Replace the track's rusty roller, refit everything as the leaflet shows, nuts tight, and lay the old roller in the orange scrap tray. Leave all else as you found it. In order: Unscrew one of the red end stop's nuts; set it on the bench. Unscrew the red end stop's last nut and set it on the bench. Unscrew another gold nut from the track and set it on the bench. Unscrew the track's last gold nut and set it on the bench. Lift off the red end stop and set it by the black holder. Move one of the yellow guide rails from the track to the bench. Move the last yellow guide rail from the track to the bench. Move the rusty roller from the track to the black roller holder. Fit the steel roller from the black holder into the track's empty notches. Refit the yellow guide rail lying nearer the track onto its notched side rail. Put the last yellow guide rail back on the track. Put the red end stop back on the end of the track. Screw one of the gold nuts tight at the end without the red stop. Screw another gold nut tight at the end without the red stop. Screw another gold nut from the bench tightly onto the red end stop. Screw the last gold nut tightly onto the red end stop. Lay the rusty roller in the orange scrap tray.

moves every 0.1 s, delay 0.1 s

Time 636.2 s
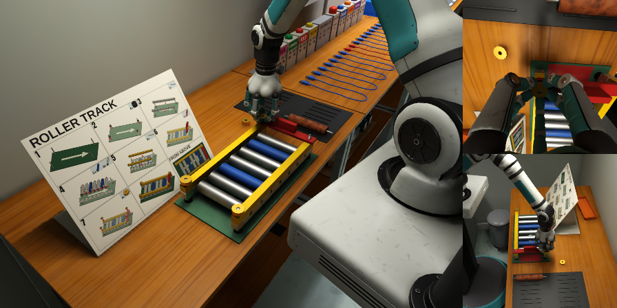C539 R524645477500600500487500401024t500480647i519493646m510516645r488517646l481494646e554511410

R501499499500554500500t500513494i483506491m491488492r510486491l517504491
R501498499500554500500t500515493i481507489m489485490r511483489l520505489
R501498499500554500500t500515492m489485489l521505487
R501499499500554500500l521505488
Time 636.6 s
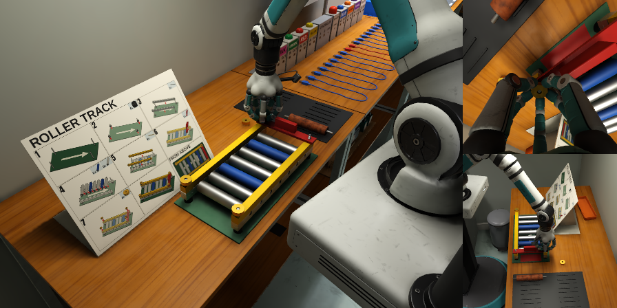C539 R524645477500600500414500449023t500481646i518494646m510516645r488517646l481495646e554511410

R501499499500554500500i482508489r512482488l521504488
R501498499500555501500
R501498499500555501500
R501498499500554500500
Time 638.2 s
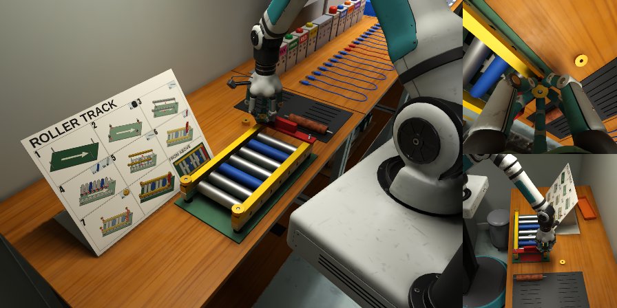C539 R524645477500600500589500545023t500481646i518491647m512515646r490517646l482497646e554511410

R501498499500541500500i481512488m483487488r508482489l520500489
R501498499500519500500i482514488m482488488l521498489
Rm480489488r506481489l521495489
R501498499500501500500
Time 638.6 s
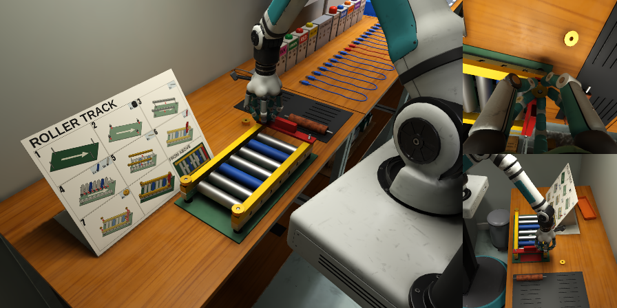C539 R524645477500600500598500520023t500481646i518491647m513514646r491517645l481498646e554511410

R501498499500501500500t500513493i482513488m481488488r507482489
Rt500506497i491506495m492494495r503491495l510499495
Rt500499500i499500500m500499500r501500500l500501500
Ri501500500m500501500r500501500l499500500
Rm500501500r499501500
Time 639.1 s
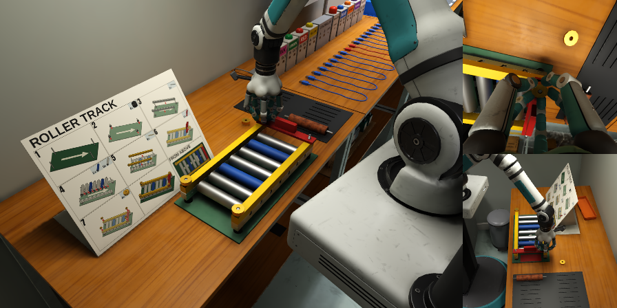C539 R524645477500600500598500520025t500479647i519490647m515514646r491518646l480499646e554511410

R501499499t500500499m499501500l499499500
Rt500499499i501501499m500502499r499501499
Rt500494500i505500500m502505500r496503500l495497500
Rt500491500i508500499m503509499r493506500l493495500
Rt500493500m502507500r491507501l494494500
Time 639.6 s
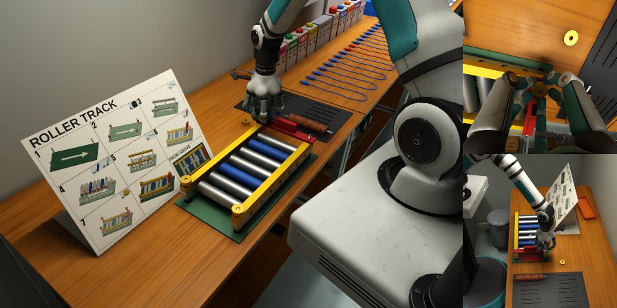C539 R524645477500600500598500520034t500474646i524490647m517519646r490520645l476496646e554511410

Rt500497500i504501500m501504501r490507502
Rm500501501r490506503
Rr489505503
Rm499500500r489504503
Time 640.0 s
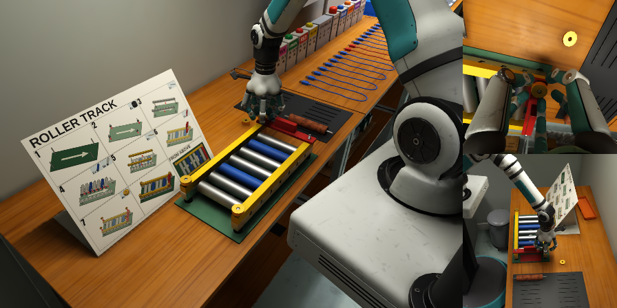C539 R524645477500600500598500520043t500471646i528491647m518523647r485525646l473492646e554511410

Rr490503502
Rr491501501l500499500
hold
R500496498500498500500r494497500
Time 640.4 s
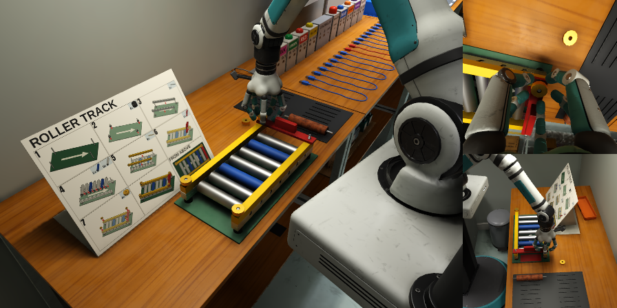C539 R525645477500600500598500520047t500471646i528491647m517523647r480529647l473491646e554511410

R500492498500494500500r495495500
R498487503500483500500r496494500
R495484509500469500500r498494499
R491487518500458500500r503497499
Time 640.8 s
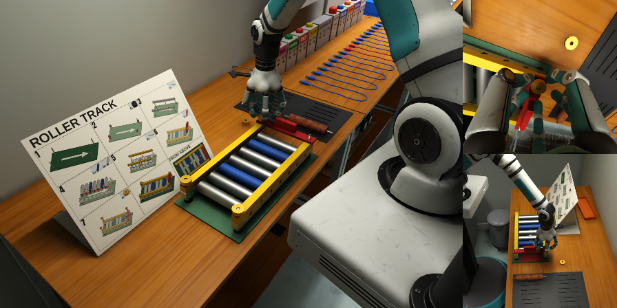C539 R523640479500600500589500545046t500471646i528491647m517523647r476524647l473491646e554510409

R489495525500452500500r506499499
R487502529500449500500r506500500
R486504529500448500500
R486506529500448501500r502500500
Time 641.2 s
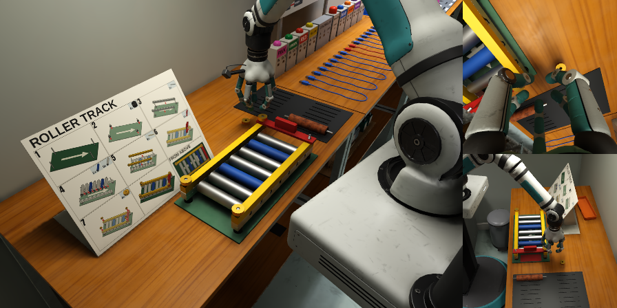C539 R518640491500600499536500593043t500471646i528491647m517523647r482524647l473491646e551518415

R487510528501448501500
R491518522501456500500
R494526512501469500500
R497530505500480500500
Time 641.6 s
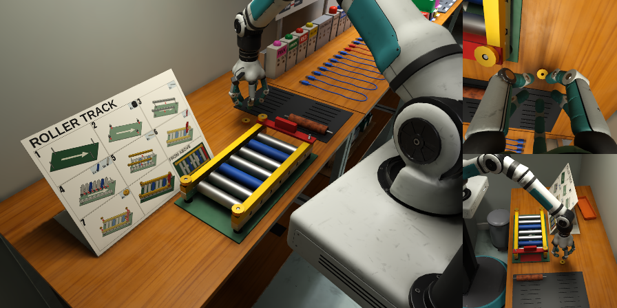C539 R513648500500600500474500597043t500471646i528491647m517523647r482524647l473491646e548530422

R500530501500488500500
R501524500501492501500
R501517499501495501500
R501509499
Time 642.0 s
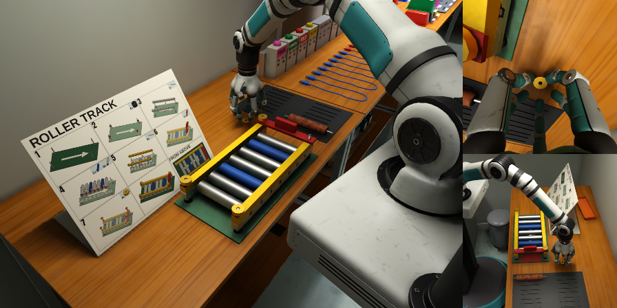C539 R513660501500600500460500592043t500471646i528491647m517523647r482524647l473491646e546536425

R501503499500499500500
hold
hold
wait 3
R500504499
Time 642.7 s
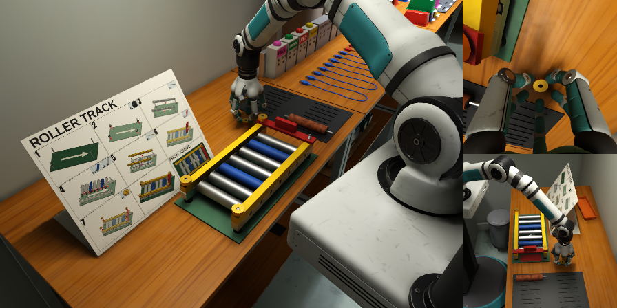C539 R513660501500600500460500592043t500471646i528491647m517523647r482524647l473491646e546537425

R500508499
R500510499
R500508499
R500505499
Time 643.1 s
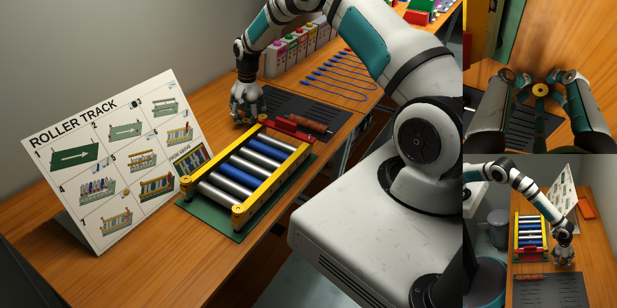C539 R513664501500600500460500592043t500471646i528491647m517523647r482524647l473491646e546539426

hold
R501499500
Rt500501500i498500500m499499500r501498500l501500500
Rt500504500i495501500m497496500r503496500l504501500
Rt500504500r503496500
